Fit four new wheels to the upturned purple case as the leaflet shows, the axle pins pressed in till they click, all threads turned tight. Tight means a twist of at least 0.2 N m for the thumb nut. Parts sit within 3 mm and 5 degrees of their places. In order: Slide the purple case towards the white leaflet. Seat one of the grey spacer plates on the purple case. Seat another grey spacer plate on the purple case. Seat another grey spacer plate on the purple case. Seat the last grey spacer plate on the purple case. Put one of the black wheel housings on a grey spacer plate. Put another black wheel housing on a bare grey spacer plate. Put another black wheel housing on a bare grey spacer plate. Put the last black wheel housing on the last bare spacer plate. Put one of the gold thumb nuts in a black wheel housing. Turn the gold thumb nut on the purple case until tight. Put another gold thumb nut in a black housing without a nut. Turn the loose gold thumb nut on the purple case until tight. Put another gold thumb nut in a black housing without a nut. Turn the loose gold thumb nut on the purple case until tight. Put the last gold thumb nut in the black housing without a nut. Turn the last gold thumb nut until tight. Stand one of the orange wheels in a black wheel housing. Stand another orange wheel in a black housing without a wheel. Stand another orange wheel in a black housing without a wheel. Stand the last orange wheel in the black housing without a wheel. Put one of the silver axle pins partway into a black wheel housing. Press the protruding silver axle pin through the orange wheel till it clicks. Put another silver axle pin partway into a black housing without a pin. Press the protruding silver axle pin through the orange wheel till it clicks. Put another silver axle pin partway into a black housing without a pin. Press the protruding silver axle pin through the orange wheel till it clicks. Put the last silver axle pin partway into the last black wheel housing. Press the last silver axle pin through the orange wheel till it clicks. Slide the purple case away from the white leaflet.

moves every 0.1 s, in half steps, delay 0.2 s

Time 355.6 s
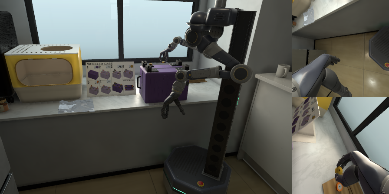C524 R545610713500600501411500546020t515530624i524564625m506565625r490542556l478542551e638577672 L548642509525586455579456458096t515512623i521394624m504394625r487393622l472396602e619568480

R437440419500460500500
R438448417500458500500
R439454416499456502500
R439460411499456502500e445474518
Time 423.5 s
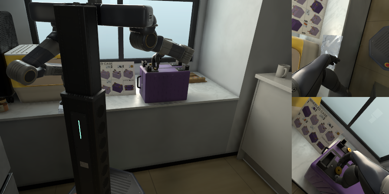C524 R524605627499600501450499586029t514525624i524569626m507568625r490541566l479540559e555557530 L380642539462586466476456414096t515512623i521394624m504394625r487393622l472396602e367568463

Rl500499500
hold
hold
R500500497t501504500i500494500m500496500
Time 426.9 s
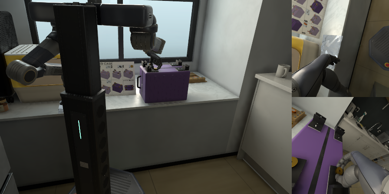C524 R524605628502600500599498488021t513528624i524563625m506565625r490543556l478542551e520550557 L380642539462586466476456414096t515512623i521394624m504394625r487393622l472396602e367568463

R500492497499454501500t500498500m500502500e558502478
R501494496499432501500i500504500r500500501l500500501e580508463
R501498493499416501500t501499500i500503500r500500503l500499504
R500502494500408500500t502499500r500497505l501497504
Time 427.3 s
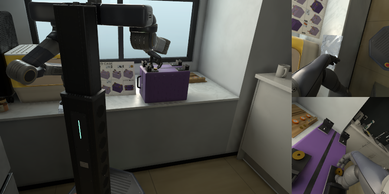C524 R524603629501600500598499520027t513526624i524567625m506568625r490543556l478542551e531550552 L380643539462586466476456414096t515512623i521394624m504394625r487393622l472396602e367567463

R499504496501406501500r500498506l500499504e581512436
R497504494500408503500r500499503l500500502
R497504494499408501500r500500502l501500502e561504439
R499502496501410501500r500500502l501500502
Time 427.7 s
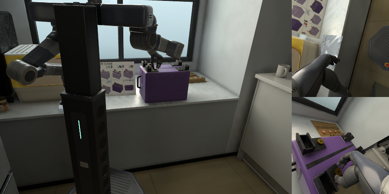C524 R524604628501600500562499578029t515525624i524569625m506568625r490540562l478540556e549553539 L380642539462586466476456414096t515512623i521394624m504394625r487393622l472396602e367567463

R500498497501428501500
R501496499501452501500r500500502l500500502e519496477
R500498500501476501500r500500502
R500498500501492501500r500500502
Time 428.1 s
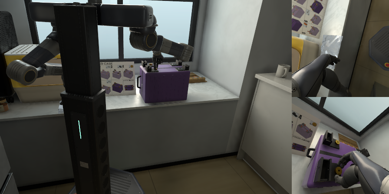C524 R524604627501600501513499599029t515525624i524569625m506568625r490540564l479540558e556553530 L380642539462586466476456414096t515512623i521394624m504394625r487393622l472396602e367568463

Rl500499501
hold
Rt500503501i500496500m500495500
R500500497i500495500
R500502497500502500500t500504500i500495500m500495500
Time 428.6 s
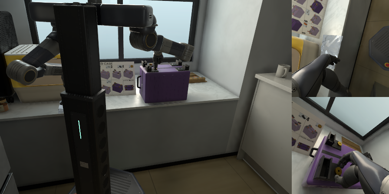C524 R524604628500600501509499600029t515525624i524569625m506568625r490540566l478539559e557553530 L380642539462586466476456414096t515512623i521394624m504394625r487393622l472396602e367568463

R499502499t500506500i500496500m500499500
R499504499500504500500t501511497i499496499m500495498r500500499l501500499
R499504499500510500500t502520493i499492497m500490495r500500497l501500497
R499504499500516500500t503528489i498489496m499487494
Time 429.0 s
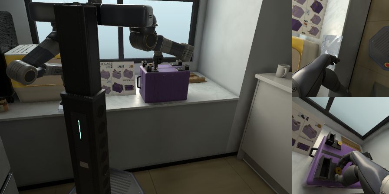C524 R524605628500600501511499599021t514528625i524563626m506564626r490540566l478539559e557554530 L380642539462586466476456414096t515512623i521394624m504394625r487393622l472396602e367568463

R499504499500526500500t504529488i498488495m499486493r500500497l501500497
R499502499499534499500t505533486i497486495m499484493r500500497l501501497
R499502501499542499500i497485495
R499502501500546500500r500500497l500500498e478496526
